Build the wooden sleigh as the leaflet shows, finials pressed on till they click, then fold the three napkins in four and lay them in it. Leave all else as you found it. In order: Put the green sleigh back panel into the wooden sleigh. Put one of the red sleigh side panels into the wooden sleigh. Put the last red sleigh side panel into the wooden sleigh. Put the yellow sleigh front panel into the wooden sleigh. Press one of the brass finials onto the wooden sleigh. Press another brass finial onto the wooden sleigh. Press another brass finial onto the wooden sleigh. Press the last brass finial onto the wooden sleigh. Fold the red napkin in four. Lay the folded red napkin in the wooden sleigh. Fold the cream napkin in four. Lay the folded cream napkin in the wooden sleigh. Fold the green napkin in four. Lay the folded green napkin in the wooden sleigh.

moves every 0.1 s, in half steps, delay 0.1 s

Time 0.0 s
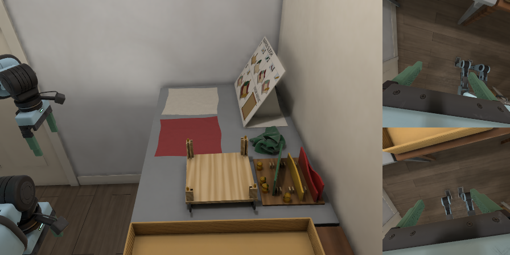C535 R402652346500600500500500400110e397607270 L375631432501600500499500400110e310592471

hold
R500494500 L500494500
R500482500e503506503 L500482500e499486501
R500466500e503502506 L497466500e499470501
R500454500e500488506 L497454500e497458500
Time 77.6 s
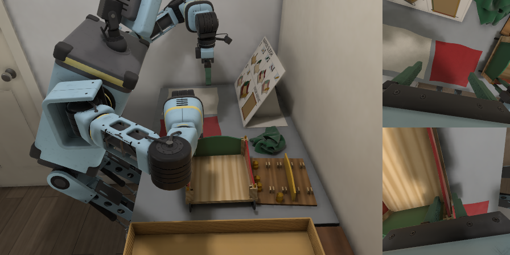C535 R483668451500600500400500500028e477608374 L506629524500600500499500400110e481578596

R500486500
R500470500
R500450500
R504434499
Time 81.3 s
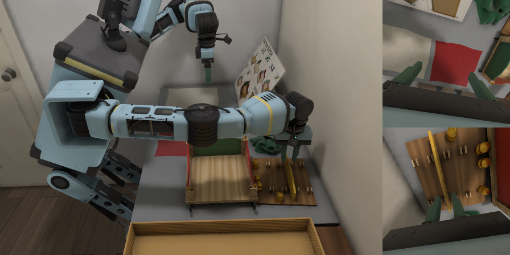C535 R569674441500600499400500510025e496613416 L506629524500600500499500400110e481578596

R501540499
R501532499
R501522501
R501510501
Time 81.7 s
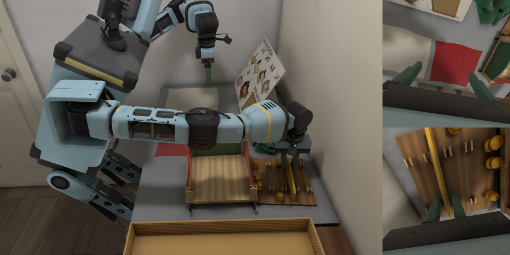C535 R570681440500600501400500510025e496617418 L506629524500600500499500400110e481578596

hold
hold
R500500500500500500487
hold
R500500500
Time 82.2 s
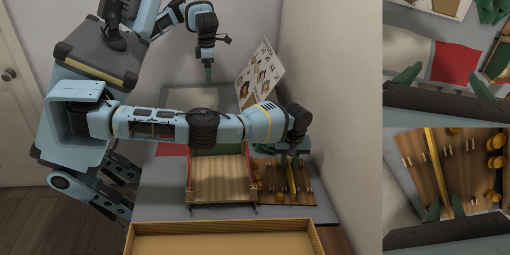C535 R570681441500600501400500510018e496617418 L506629524500600500499500400110e481578596

hold
R500500500500500500488
hold
hold
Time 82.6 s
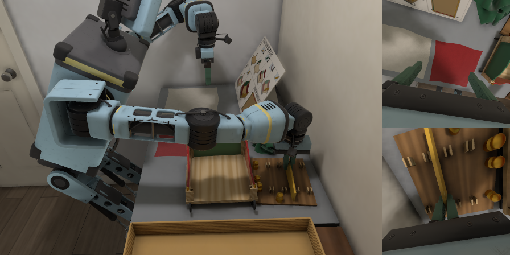C535 R570681441500600500400500510006e496617418 L506629524500600500499500400110e481578596

hold
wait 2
R500488500
R500476500
R500458500
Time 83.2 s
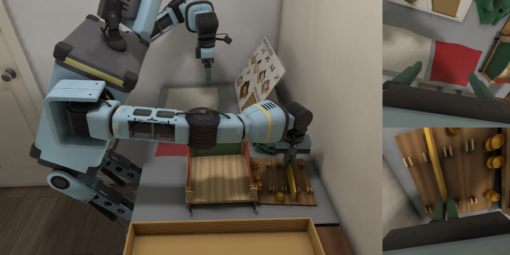C535 R570679441500600501400500509005e496616417 L506629524500600500499500400110e481578596

R500446500
R500438497
R497436497500502500500
R487438490500508500500
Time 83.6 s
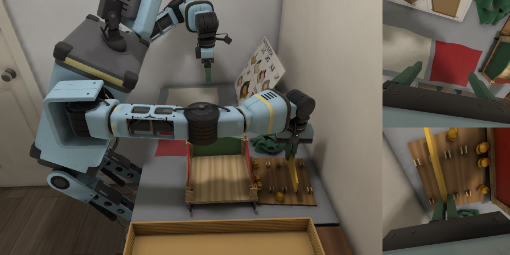C535 R570666440500600500401500510005e496610415 L506629524500600500499500400110e481578596

R476444482500514500500
R467450474500520500500
R463456469501524501500
R460456469500526503500
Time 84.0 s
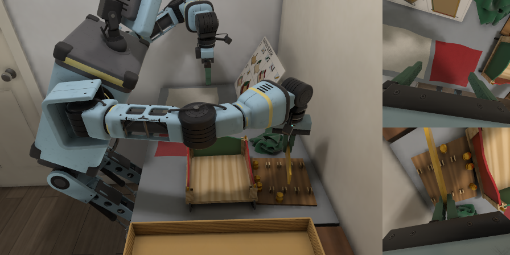C535 R563655435501600501403501524005e493604402 L506629524500600500499500400110e481578596

R460460469500526503500
R459474471500530500500
R457490472500534500500e472488445
R459500477499534501500
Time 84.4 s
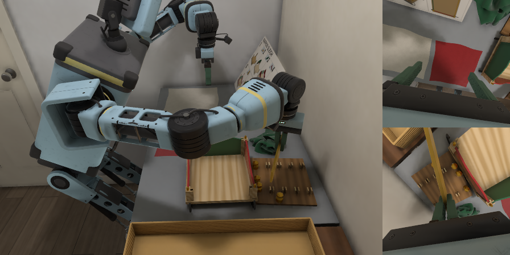C535 R554650429501600500411500545005e487601389 L506629524500600500499500400110e481578596

R460502478499534501500
R460506478501536501500
R460502478501536501500
R460504478500534500500
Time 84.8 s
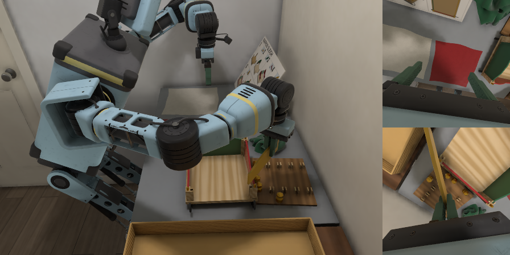C535 R546650424500600501425500567005e482602380 L506629524500600500499500400110e481578596

R460504478500534500500
R460504478500536500500
R460504478499536501500
R460504478499536501500
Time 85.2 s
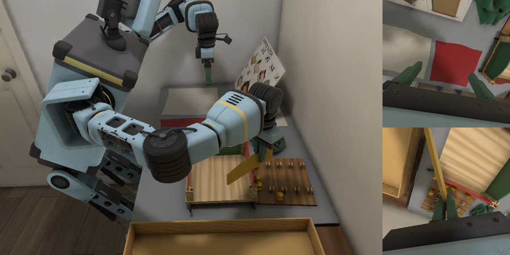C535 R537651419501600500445500584005e475602372 L506629524500600500499500400110e481578596

R460504478501534501500
R460504478501534501500
R460504478499536501500
R459506479499536501500
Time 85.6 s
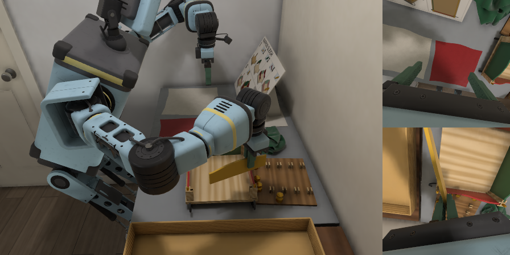C535 R528652415500600500469500595005e468603365 L506629524500600500499500400110e481578596

R459508479500534500500
R459518482500532500500
R462526485500530500500
R469526489499524501500
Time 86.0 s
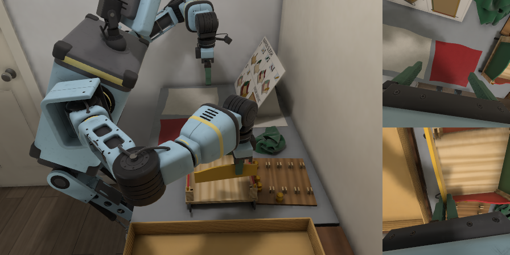C535 R520656411501600500493500600005e461605360 L506629524500600500499500400110e481578596

R477520495501516501500
R489512497
R496504499500502500500
R500500500
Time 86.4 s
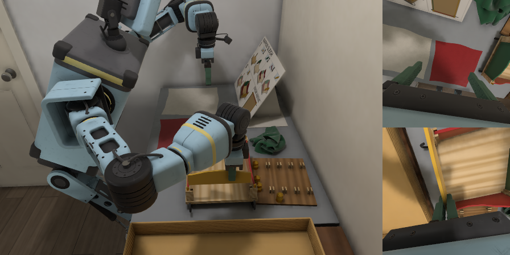C535 R516658410500600501501499600005e458606358 L506629524500600500499500400110e481578596

hold
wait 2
R501502499
R503504500
R503510500
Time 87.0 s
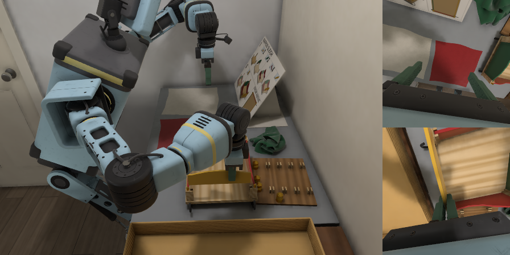C535 R517659410500600500501500600005e459606358 L506629524500600500499500400110e481578596

R504512499500498500500e500496500
R504514496
R504512499
R503512500
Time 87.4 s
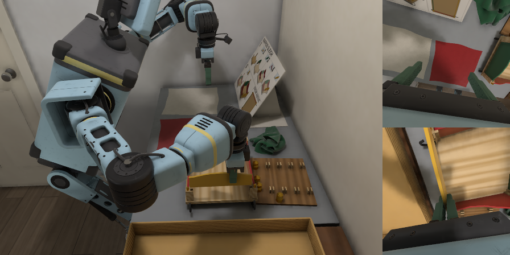C535 R518661409500600501500499600005e459606358 L506629524500600500499500400110e481578596

R503506500
hold
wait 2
R499502499
R497502500
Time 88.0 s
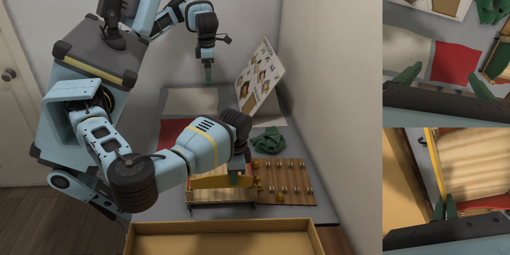C535 R518663409500600500500500600005e459607358 L506629524500600500499500400110e481578596

R499504501
R500504500
R500508500
R500510500
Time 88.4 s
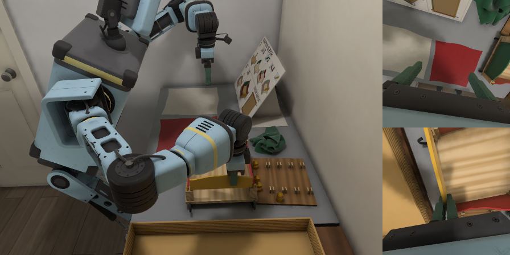C535 R518663409500600501500499600005e459607358 L506629524500600500499500400110e481578596

R500512500
R500512500
R500510500
R500510500
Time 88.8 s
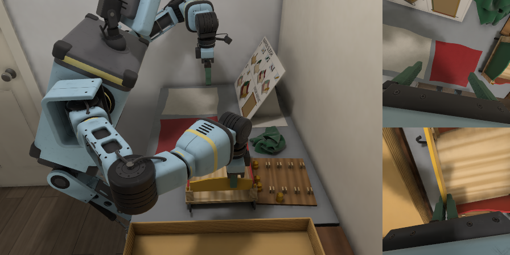C535 R518666409500600501500499600005e459608358 L506629524500600500499500400110e481578596

R500512500
R500512500
R500512500
R500510500
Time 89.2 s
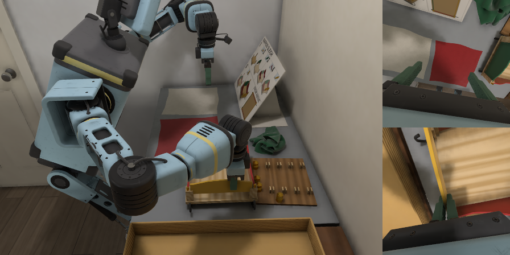C535 R518668409500600501500499600005e459609359 L506629524500600500499500400110e481578596

R500510500
R500510500
R500512500
R500512500
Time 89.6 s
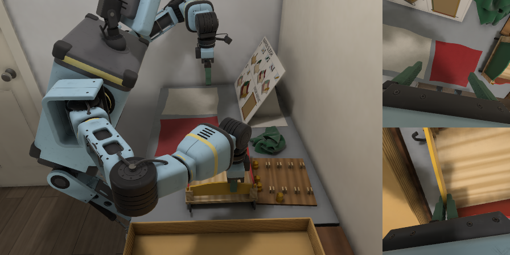C535 R518671409500600501500499600005e459610359 L506629524500600500499500400110e481578596

R500512500
R500510500
R500510500
R500510500
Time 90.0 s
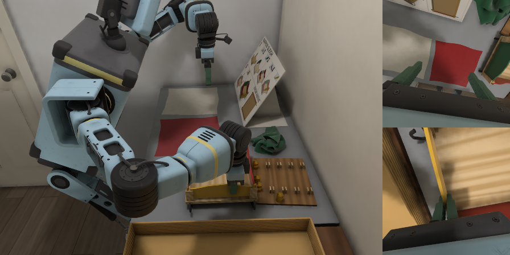C535 R518673409500600501500499600005e459611359 L506629524500600500499500400110e481578596

R500512500
R500512500
R500500500
hold
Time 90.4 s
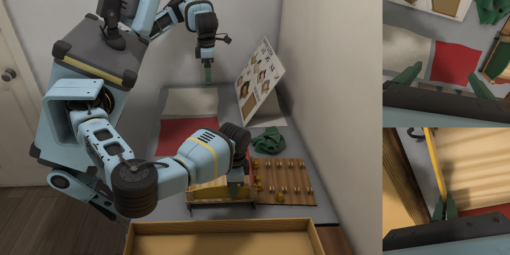C535 R518674409501600500500500600005e459611359 L506629524500600500499500400110e481578596

R500500500
hold
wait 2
R500500500500498500521
hold
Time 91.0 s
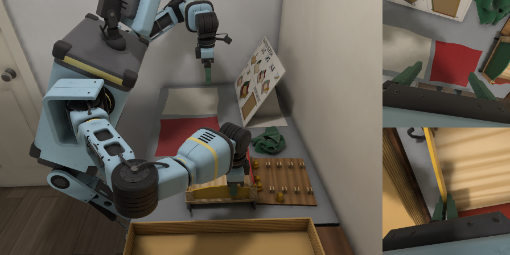C535 R518674409500600501500499600005e459611359 L506629524500600500499500400110e481578596

hold
hold
R500492500
R500478500
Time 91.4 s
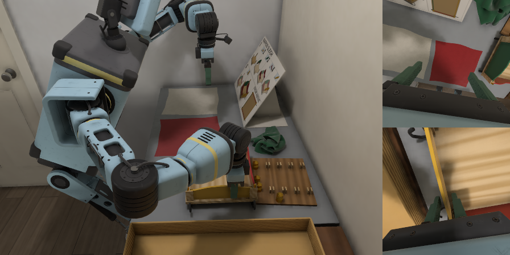C535 R518674409500600501499499600026e459611359 L506629524500600500499500400110e481578596

R500458500
R501436501500498500500
R510436501500490500500
R524460504499476501500
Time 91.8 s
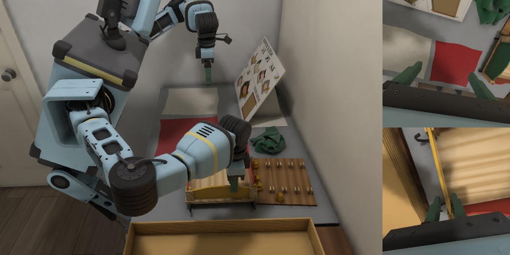C535 R518664409501600501498499600026e459607359 L506629524500600500499500400110e481578596

R533484507499466501500
R538494509501464501500
R537498508500464500500
R535500507500462500500
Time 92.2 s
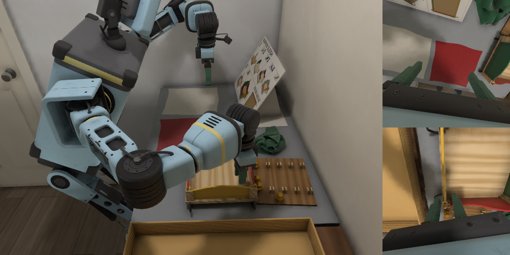C535 R525660411500600501474499597026e465607363 L506629524500600500499500400110e481578596

R535498507500462500500e523492519
R537498508500464500500
R538498507500464500500
R537500508500462500500
